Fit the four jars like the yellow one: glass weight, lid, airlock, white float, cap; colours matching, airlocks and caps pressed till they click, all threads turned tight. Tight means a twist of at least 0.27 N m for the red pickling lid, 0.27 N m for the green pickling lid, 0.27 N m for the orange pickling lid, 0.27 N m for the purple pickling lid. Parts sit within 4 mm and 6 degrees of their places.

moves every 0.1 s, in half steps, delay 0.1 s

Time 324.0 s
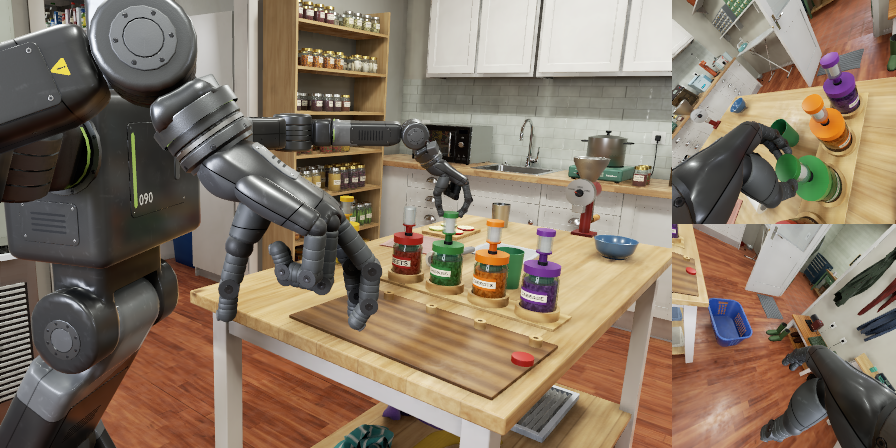C513 R492540354500600500600500501090t515494624i524600625m506600625r490541566l479539560e398519331 L576565594501600501401501488033t513478624i525431625m506430625r490457557l478458551e473517591

L500514500
L500516500
L500520500
L500522500
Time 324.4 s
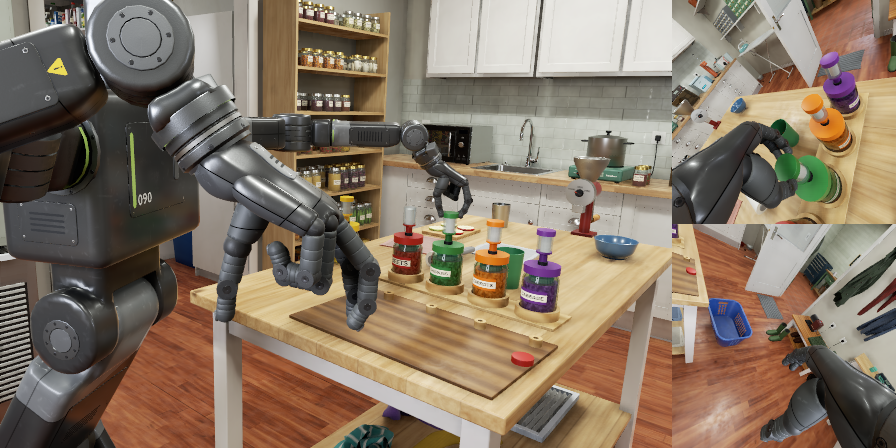C513 R491540353500600500600500501090t515494624i524600625m506600625r490541566l479539560e398519331 L576565594502600501401502487032t513478624i526432625m506430625r490457556l478458551e473517591

L501526502t507460484i496519494
L501530502
L502502501
hold
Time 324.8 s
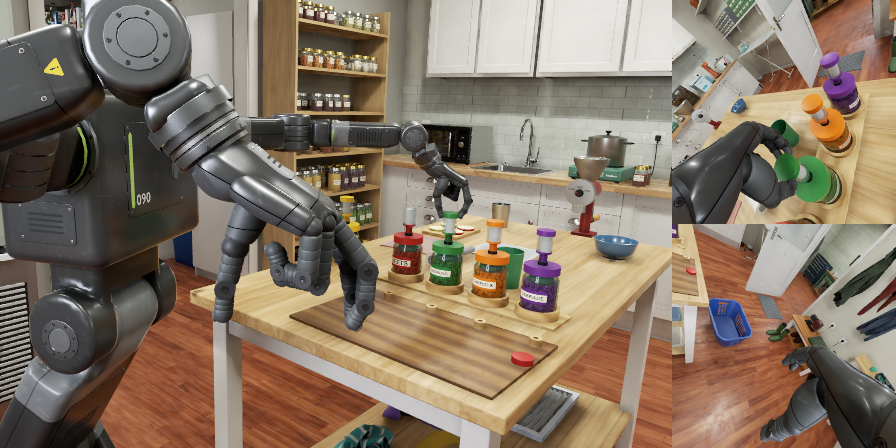C513 R491540353500600500600500501090t515494624i524600625m506600625r490541566l479539560e398519331 L575566594502600501401502487032t513478624i525432625m506430624r490457556l478458551e473518591

hold
L500502500
L498502499500500500500
hold
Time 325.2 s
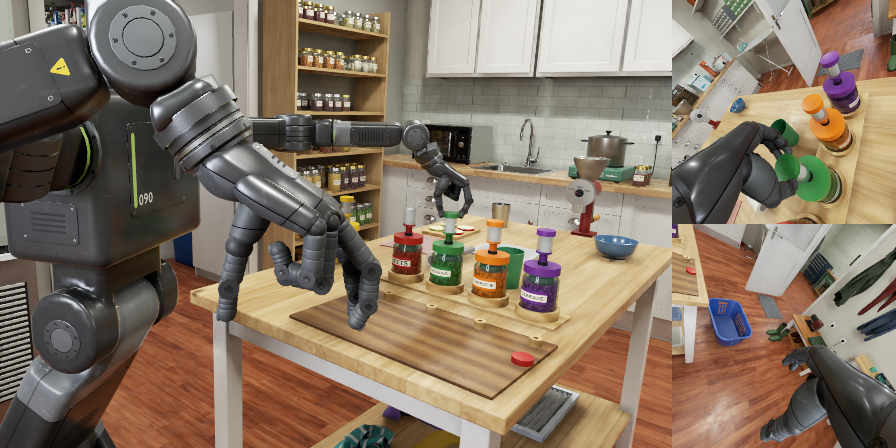C513 R492540354500600500600500501090t515494624i524600625m506600625r490541566l479539560e398519331 L576565594501600501401501488032t514478624i525432625m506430624r490457556l478458551e473518591

hold
L500502500t505459484m499520493
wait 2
L498500501t502478495i498510498m501510497
L498498501t501500500i501500500m501500500
Lt500501500i500499500m501499500
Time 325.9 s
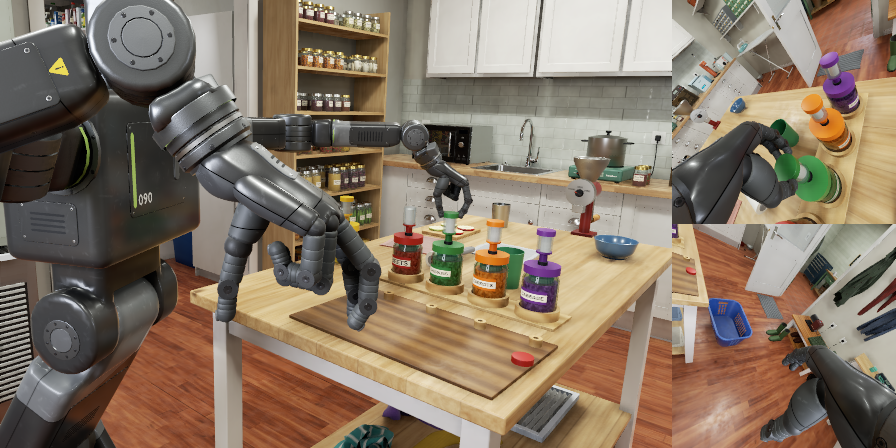C513 R492540354500600500600500501090t515494624i524600625m506600625r490541566l479539560e398519331 L575565594501600501401501488033t513479624i525431625m505430625r490457556l478458551e473517591

L500494500t500501500i500498500m500499500
L500484500t500501500i500498500m500498500
L499474498t500502500i500498500m500498500
L499474498501500502500t501505500i499494500m500493500r500500503l500501501
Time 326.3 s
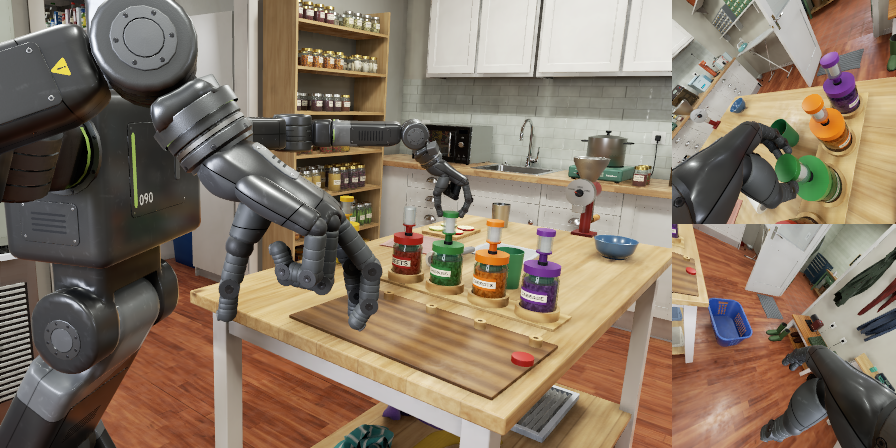C513 R492540354500600500600500501090t515494624i524600625m506600625r490541566l479539560e398519331 L576564594501600501401501488038t513481624i526429625m505427625r490457556l478458551e473517591

L500482500499502502500t501504500m501495500r500501504l501502505
L500490500t501501500m501497500r500502507l500501504
L500494500t501499500i499499500m501501500l500501503
Lm500501500r500500503l500500502
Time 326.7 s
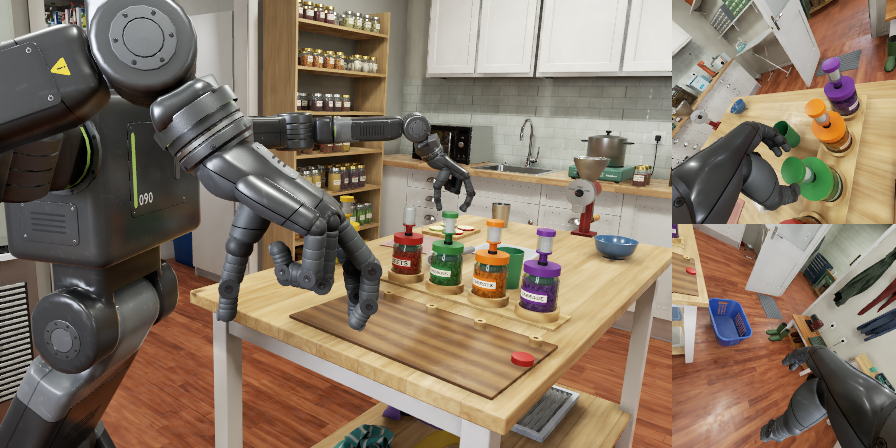C513 R492540354500600500600500501090t515494624i524600625m506600625r490541566l479539560e398519331 L576561594500600500401500488047t514485624i525423625m506422625r490458560l479460555e474517591

Lr500500502
Lt500497500i500503500m500503500r500501503l501501504
Lt500491500i500508500m500508500
L499500498t500488500i500512500m500512500
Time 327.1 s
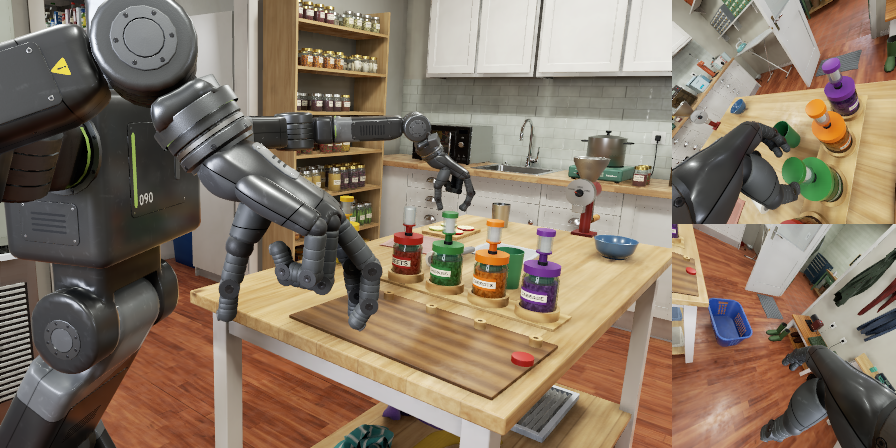C513 R492540354500600500600500501090t515494624i524600625m506600625r490541566l479539560e398519331 L576561594500600500401500488040t515481624i524426625m506426625r490460566l479461559e474517590

Lt500489500i500512500m500512500
Lt500491500i500505500m500505500
L498498501t500496500i500505500m500505500
Lt500497500
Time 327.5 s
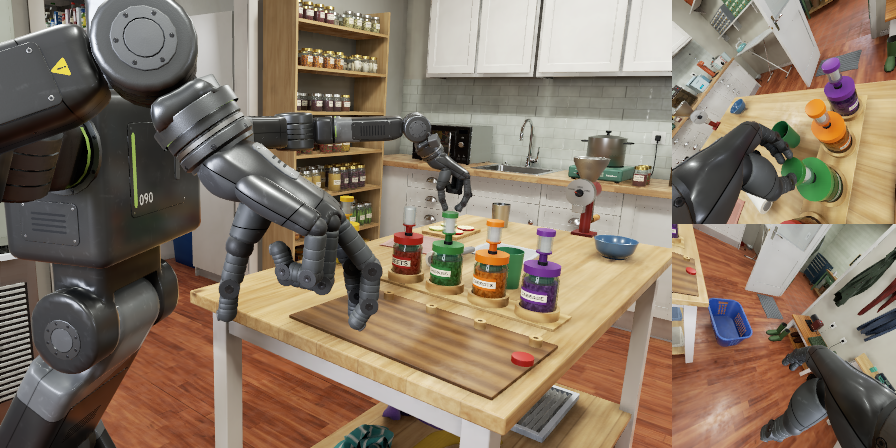C513 R492540354500600500600500501090t515494624i524600625m506600625r490541566l479539560e398519331 L576561594500600500401500488018t515470624i524437625m506436625r490460566l479461560e474517590

Lt501495498i499504499m500504499r500500499l500499499
Lt500498500i500501500m500501500r500499500l500499500
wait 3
L499500498
hold
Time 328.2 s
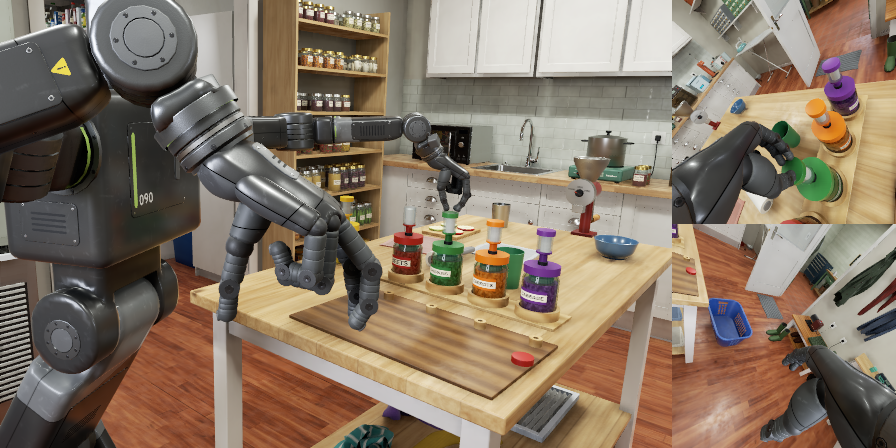C513 R492540354500600500600500501090t515494624i524600625m506600625r490541566l479539560e398519331 L576561594500600500401500488013t515467624i524439626m506439625r490459566l479460560e474517590

L499500498
L498502499
L498506499
L498510501
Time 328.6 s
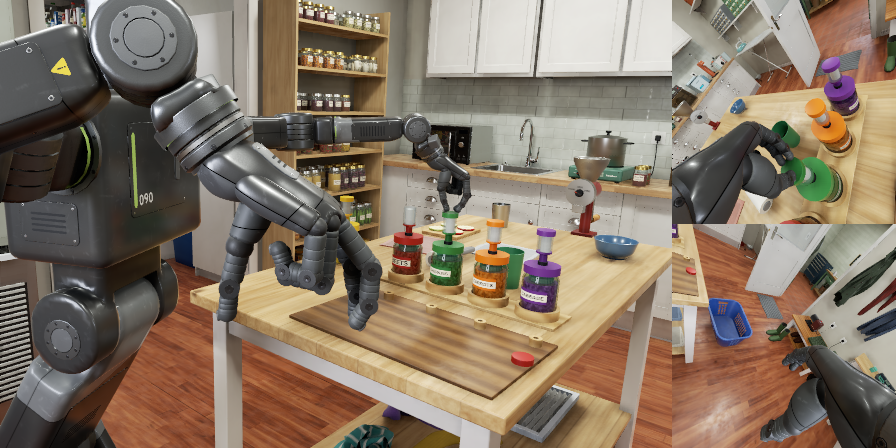C513 R492540354500600500600500501090t515494624i524600625m506600625r490541566l479539560e398519331 L576561594500600500401500488012t515467624i524439626m506439625r490459566l479460560e474517591

L498514501
L498518501
L500522500t500501500i499500500
L500526500
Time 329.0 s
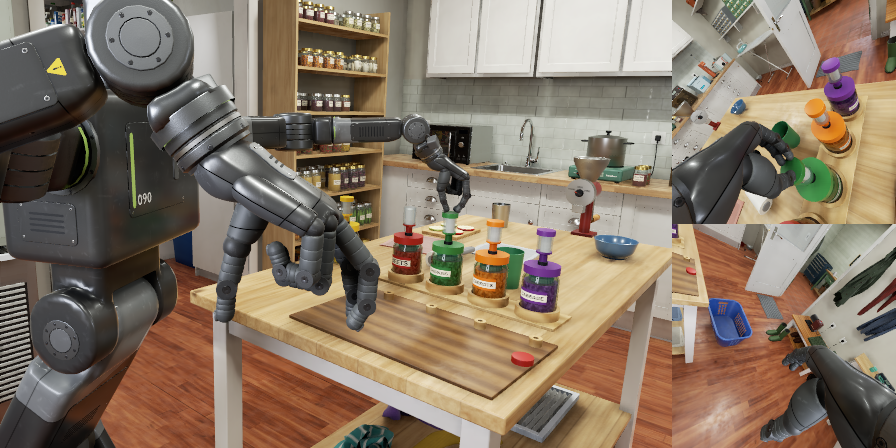C513 R491540353500600500600500501090t515494624i524600625m506600625r490541566l479539560e398519331 L576562594501600500401501488012t515467624i524439626m506439625r490459566l479460560e474517591

L499530502
L499534502
L499538502
L505504503500500500500
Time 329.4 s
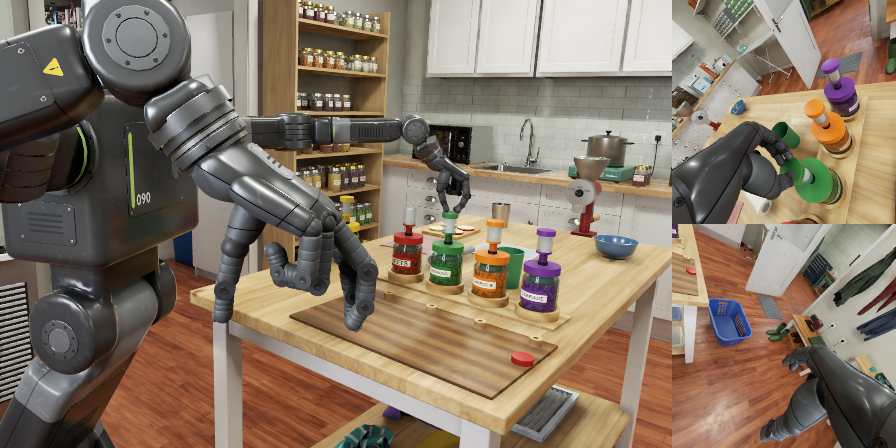C513 R491540353500600500600500501090t515494624i524600625m506600625r490541566l479539560e398519331 L576562594502600500401502488012t514467624i523439625m506440625r490459566l479460560e474517591

Li501500500
Lt501502501
Lt501500500
hold
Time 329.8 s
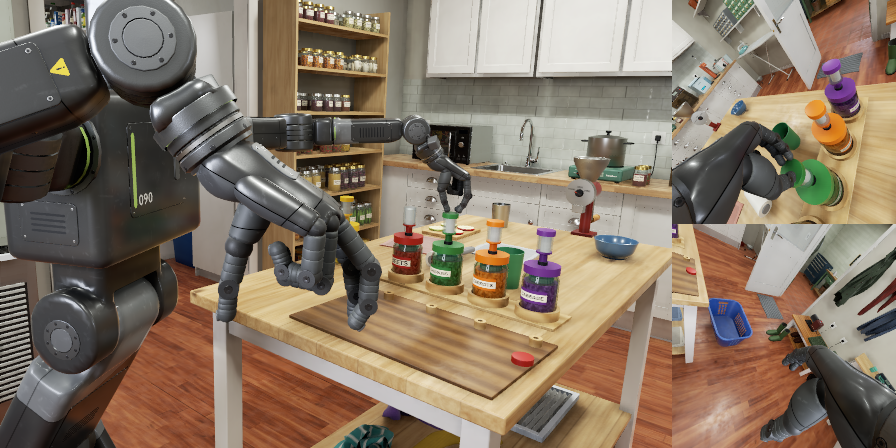C513 R492540354500600500600500501090t515494624i524600625m506600625r490541566l479539560e398519331 L577562594502600499401502488014t515468624i524439625m506439625r490459566l479460560e474517591

Lt500499500
hold
L501502502
L501500502
hold
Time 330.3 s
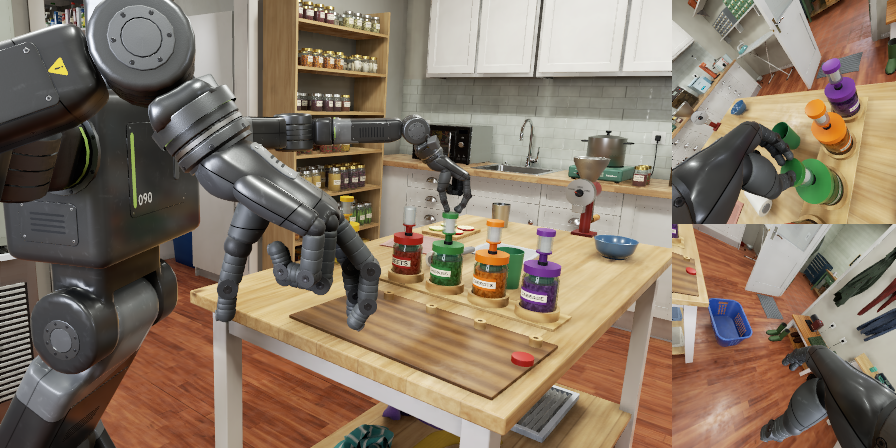C513 R492540354500600500600500501090t515494624i524600625m506600625r490541566l479539560e398519331 L576562594502600500401501488013t515467624i524439625m506439625r490459566l479460560e474517591

L500498500
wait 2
Lt499499500
hold
Lt499506500i500494500m500494500
L500498500t499513500i500489500m500488500
L499478498t500521499i500484500m500484500
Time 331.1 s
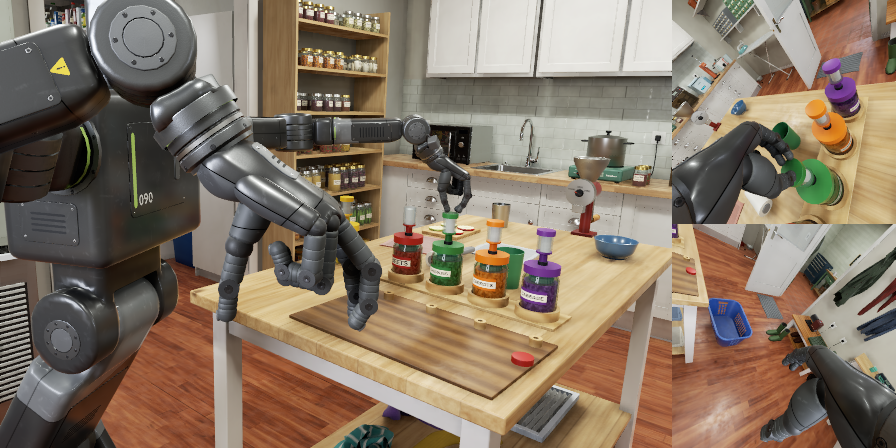C513 R492540354500600500600500501090t515494624i524600625m506600625r490541566l479539560e398519331 L576562594502600500401502488015t515468625i524438625m506438625r490459566l479460560e474517591

L500448494t500525498i500484500m500484500
L505436465500502500500t501514499
L509450427t500503500
L515488396501504502500
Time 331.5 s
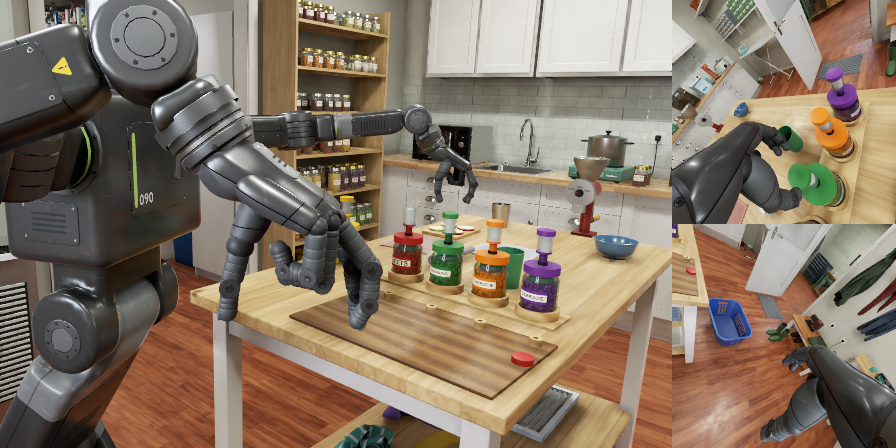C513 R492540354500600500600500501090t515494624i524600625m506600625r490541566l479539560e398519331 L577553590502600499401501489059t515493623i524419625m506419625r490459566l479460560e476515589

L517528388501504502500
L519556385501504502500
L517562388t500499500e531510477
L517562388500504500500e534506472
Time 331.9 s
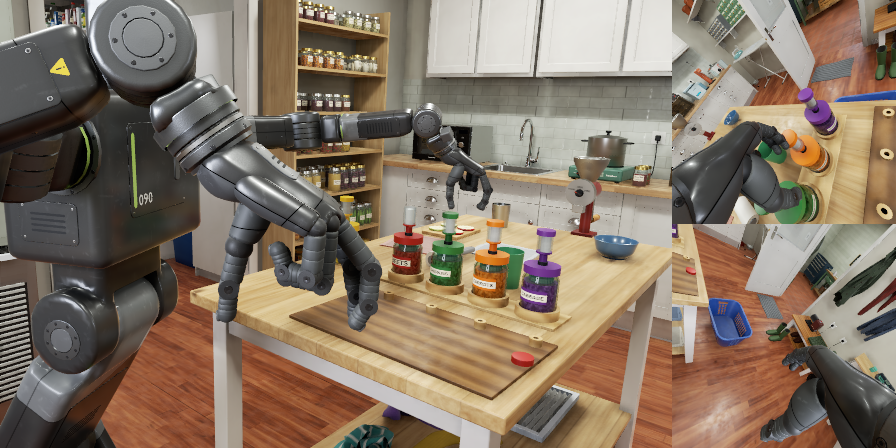C513 R492540354500600500600500501090t515494624i524600625m506600625r490541566l479539560e398519331 L581559567500600500400500491056t515490624i524418625m506418625r490459566l479460560e481517585

L517560386e542512464
L515560388500504500500
L515562386
L517562388500504500500
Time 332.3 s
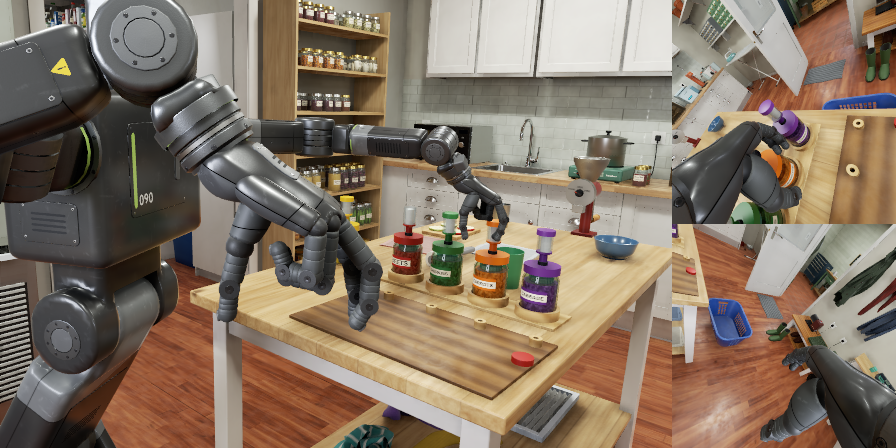C513 R492540354500600500600500501090t515494624i524600625m506600625r490541566l479539560e398519331 L584570547500600500400500494056t515489624i524418625m506418625r490459566l479460560e488519579

L517560388
L516560390500504500500
L516560390e545522428
L516560390
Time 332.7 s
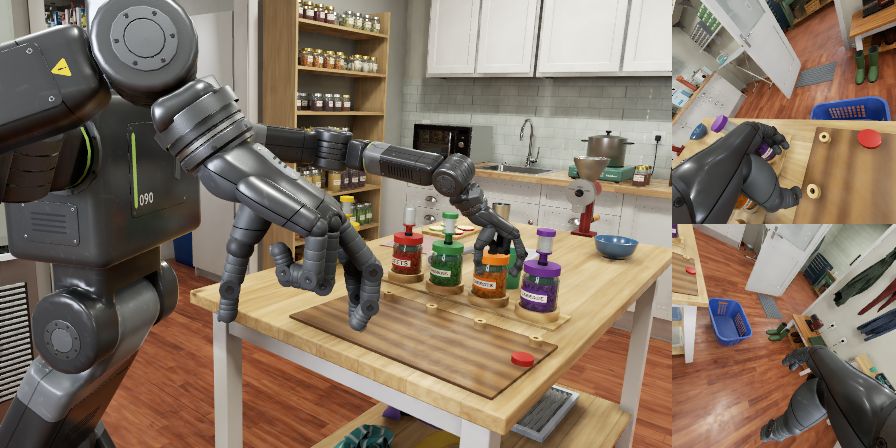C513 R492540353500600500600500501090t515494624i524600625m506600625r490541566l479539560e398519331 L588584523500600500400500496056t515489624i524418625m506418625r490459566l479460560e498525567

L515558388499504498500
L513556395
L514550407
L511544433500502500500
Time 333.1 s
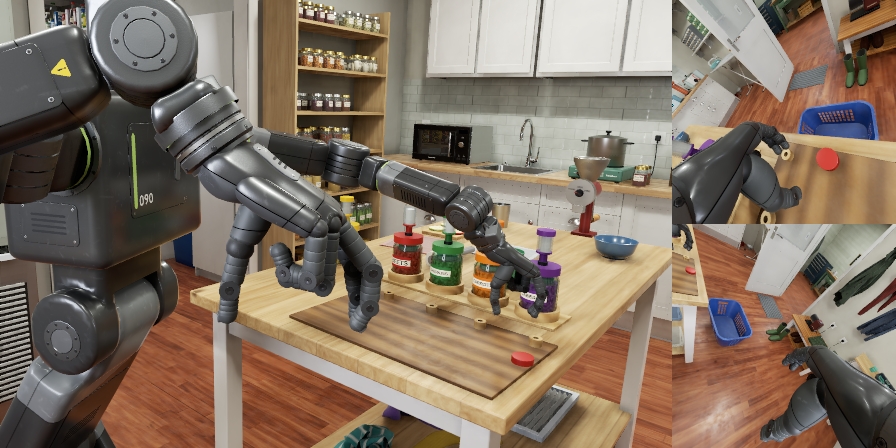C513 R492540353500600500600500501090t515494624i524600625m506600625r490541566l479539560e398519331 L591596500500600500400500498056t515489624i524418625m506418625r490459566l479460560e506532549

L505538457
L502524483
L499510496
hold
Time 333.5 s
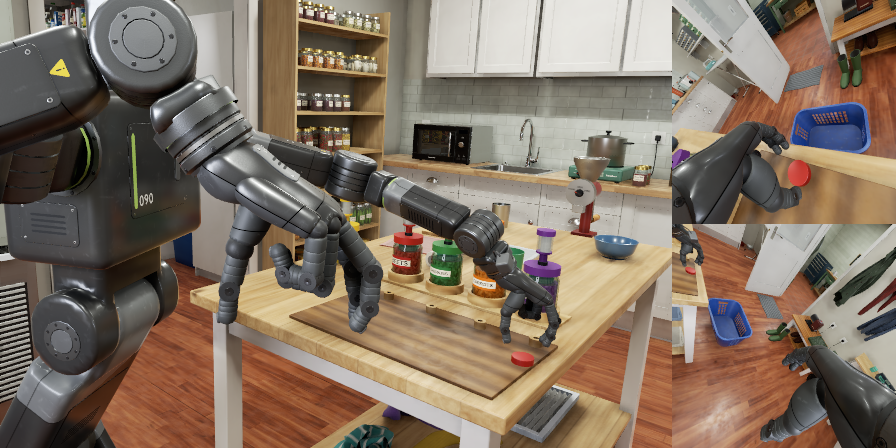C513 R492540353500600500600500501090t515494624i524600625m506600625r490541566l479539560e398519331 L593605489500600500400500499056t515489624i524418625m506418625r490459566l479460560e508537538

hold
hold
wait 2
L497498505
L498498507
